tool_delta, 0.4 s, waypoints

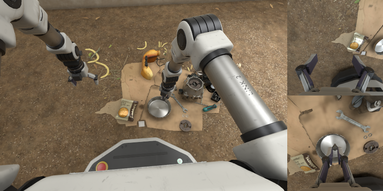R 126 786 428, 0 100 -1, 85 -1 -52, 13. L -287 629 422, 0 100 0, 100 0 8, 96. Camera 900, 0 87 49, 100 0 0

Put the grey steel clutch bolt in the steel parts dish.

R497499527501500499497 L500500500
